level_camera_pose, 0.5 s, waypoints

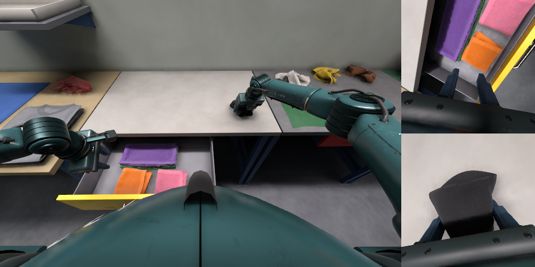R 223 490 577, -2 92 39, 100 0 7, 79. L -319 425 242, -5 96 28, 18 28 -94, 37. Base. Head 0 50. Camera 1308, 0 77 64, 100 0 0
R556622394498592539600500507079 L420606310495596528518528406037 B500500500 E500500

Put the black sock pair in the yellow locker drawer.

R556622394498592539600500507072
